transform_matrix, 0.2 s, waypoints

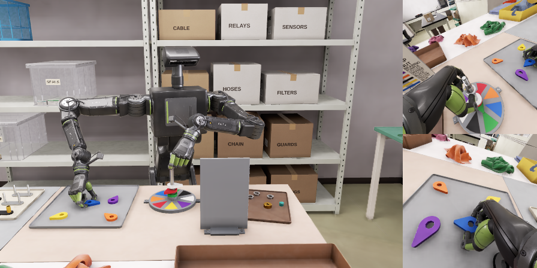R 394 -451 0, 17 34 -93, 89 -45 0, 23, tips 17 20 106, 17 72 107, 6 43 71, -10 40 63, -21 39 57. L 453 -114 153, -16 -34 -93, -91 42 0, 13, tips 18 -27 107, 18 -65 108, 6 -45 63, -10 -43 56, -22 -42 51. Base. Camera 1701 -311 642, -93 24 -26, 25 97 0
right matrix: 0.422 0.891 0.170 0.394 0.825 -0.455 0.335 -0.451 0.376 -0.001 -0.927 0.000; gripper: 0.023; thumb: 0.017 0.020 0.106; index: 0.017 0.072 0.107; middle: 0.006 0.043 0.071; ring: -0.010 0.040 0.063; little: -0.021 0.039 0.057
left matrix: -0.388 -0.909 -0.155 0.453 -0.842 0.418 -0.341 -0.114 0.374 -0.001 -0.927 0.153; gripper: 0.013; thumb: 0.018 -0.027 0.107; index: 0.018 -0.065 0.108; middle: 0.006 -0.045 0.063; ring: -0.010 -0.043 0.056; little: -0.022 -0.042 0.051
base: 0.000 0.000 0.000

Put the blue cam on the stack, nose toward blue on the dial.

right matrix: 0.422 0.891 0.171 0.393 0.826 -0.455 0.334 -0.452 0.375 0.000 -0.927 -0.002; gripper: 0.008; thumb: 0.016 0.028 0.105; index: 0.018 0.064 0.105; middle: 0.006 0.043 0.068; ring: -0.010 0.040 0.060; little: -0.020 0.040 0.055
left matrix: -0.388 -0.908 -0.156 0.451 -0.842 0.419 -0.341 -0.114 0.375 -0.001 -0.927 0.122; gripper: 0.000; thumb: 0.017 -0.034 0.104; index: 0.019 -0.056 0.104; ring: -0.010 -0.043 0.055; little: -0.021 -0.041 0.051
